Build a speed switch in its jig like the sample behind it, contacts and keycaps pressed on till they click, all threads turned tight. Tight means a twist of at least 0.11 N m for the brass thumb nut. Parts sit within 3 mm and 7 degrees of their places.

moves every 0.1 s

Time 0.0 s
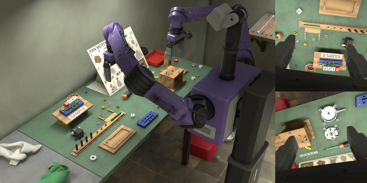C533 R545696643500600500436500423094e626650665 L471692585500600500437500423094e498650507

hold
R500498500 L500498500
R500492500e500492500 L500492500e500492500
R500483500e500483500 L500483500e500483500
R500474500e500475500 L500474500e501475500
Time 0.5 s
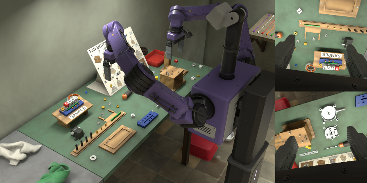C533 R545694643500600500436500423094e626648665 L471690585500600500437500423094e498647507

R501467499e500471498 L501467500e502471501
R501469500e500472499 L501468500e502472501
R500470500e500473499 L500470500e501472501
R500475500e500474500 L500475500e500474500
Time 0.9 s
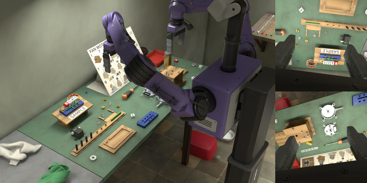C533 R545683643500600500436500423094e626638665 L471679585500600500437500423094e499638507

R500475500e500474500 L499475500e500474500
R500476500e500474500 L500476500e499475499
R500475500e500474501 L500475500e499475499
R500478500e500475502 L501478500e498475498
